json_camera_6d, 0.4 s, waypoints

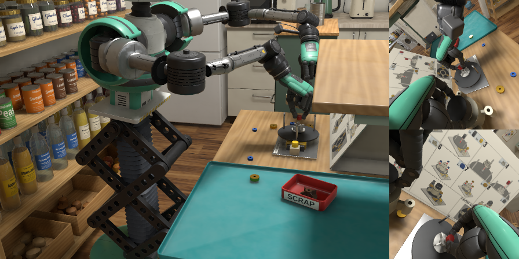R 325 -45 1243, 4 92 38, 92 11 -37, 3, tips 15 33 124, 16 58 126, 7 45 63, -10 43 56, -22 42 51. L 374 -156 1360, 5 92 39, 8 -40 91, 27, tips 15 -18 124, 15 -75 125, 6 -45 63, -10 -43 56, -22 -42 51. Base. Camera 558, -5 -92 -39
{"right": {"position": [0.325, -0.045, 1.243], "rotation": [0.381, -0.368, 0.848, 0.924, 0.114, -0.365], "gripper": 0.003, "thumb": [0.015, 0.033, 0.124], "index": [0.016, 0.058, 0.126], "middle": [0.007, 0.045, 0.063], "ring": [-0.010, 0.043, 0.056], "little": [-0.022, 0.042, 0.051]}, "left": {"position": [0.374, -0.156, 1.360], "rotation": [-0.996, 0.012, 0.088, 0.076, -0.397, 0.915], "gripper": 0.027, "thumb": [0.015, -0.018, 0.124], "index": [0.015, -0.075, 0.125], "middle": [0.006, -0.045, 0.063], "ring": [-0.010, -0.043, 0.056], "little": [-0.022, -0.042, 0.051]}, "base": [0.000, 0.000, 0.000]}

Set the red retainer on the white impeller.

{"right": {"position": [0.324, -0.042, 1.244], "rotation": [0.384, -0.369, 0.847, 0.922, 0.107, -0.371], "gripper": 0.000, "thumb": [0.016, 0.042, 0.122], "index": [0.018, 0.048, 0.123], "middle": [0.007, 0.045, 0.063], "ring": [-0.011, 0.043, 0.056], "little": [-0.021, 0.041, 0.051]}, "left": {"position": [0.373, -0.156, 1.359], "rotation": [-0.996, 0.012, 0.088, 0.076, -0.398, 0.914], "gripper": 0.012, "thumb": [0.017, -0.043, 0.118], "index": [0.018, -0.050, 0.119], "middle": [0.006, -0.045, 0.063], "ring": [-0.010, -0.043, 0.055], "little": [-0.021, -0.041, 0.051]}, "base": [0.000, 0.000, 0.000]}
